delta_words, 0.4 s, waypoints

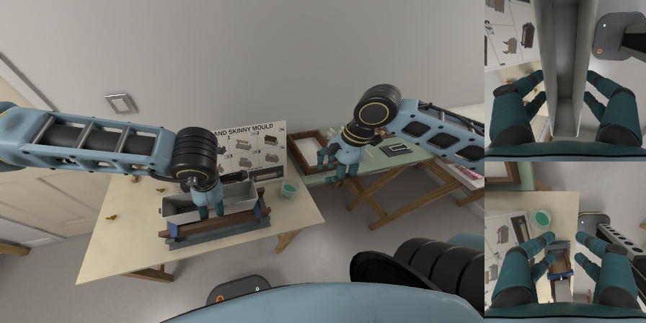R 266 398 290, -1 100 0, 23 0 -97, 28, tips 19 -22 131, 19 22 131, -19 22 131, -19 -22 131. L -84 400 204, -6 98 19, 22 19 -96, 53, tips 19 34 131, 19 -35 131, -19 -35 131, -19 34 131. Base. Head -13 50. Camera 1575, 0 77 64, 100 0 0

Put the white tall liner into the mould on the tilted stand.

R right 0 open 1i500500500m500500500r500500499 L down 7 away 1 tipleft 1 close 15t500489498i500517497m500517497r500483497 B500500500 E500500
